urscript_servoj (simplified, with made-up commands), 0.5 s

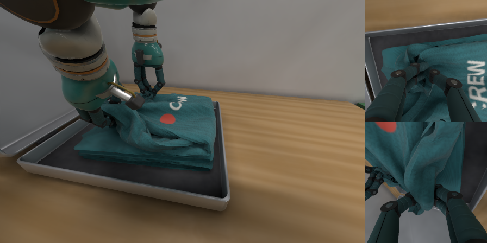R joints 95 9 -86 90 50 -65 -60, 426 213 110, 48 34 -81, -88 22 -42, 3, tips 0 -16 145, 12 5 146, -12 4 146. L joints 82 41 -70 71 -104 83 -53, 587 170 101, 14 7 -99, -17 -98 -10, 0, tips 0 4 146, 12 -3 146, -12 -7 148. Torso joints 485. Base. Head 8 34. Camera 196 12 260, 82 12 -56, 14 -99 0
right: servoj([1.6652, 0.1638, -1.5039, 1.5767, 0.8665, -1.1354, -1.0399])
right: rq_move(248)
right: set_thumb([0.000, -0.016, 0.145])
right: set_index([0.012, 0.005, 0.146])
right: set_middle([-0.012, 0.004, 0.146])
left: servoj([1.4384, 0.7143, -1.2279, 1.2365, -1.8175, 1.4564, -0.9279])
left: rq_move(255)
left: set_thumb([0.000, 0.004, 0.146])
left: set_index([0.012, -0.003, 0.146])
left: set_middle([-0.012, -0.007, 0.148])
set_torso([0.485])
set_base([0.000, 0.000, 0.0000])
set_head([0.1408, 0.5945])

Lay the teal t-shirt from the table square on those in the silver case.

right: rq_move(255)
right: set_thumb([0.000, -0.001, 0.139])
right: set_index([0.012, -0.007, 0.141])
right: set_middle([-0.012, -0.006, 0.141])
left: servoj([1.4586, 0.7311, -1.2245, 1.2405, -1.8059, 1.4827, -0.9388])
left: rq_move(254)
left: set_thumb([0.000, -0.028, 0.124])
left: set_index([0.012, 0.021, 0.132])
left: set_middle([-0.012, 0.020, 0.133])
set_base([0.000, 0.000, -0.0001])
set_head([0.1429, 0.5945])
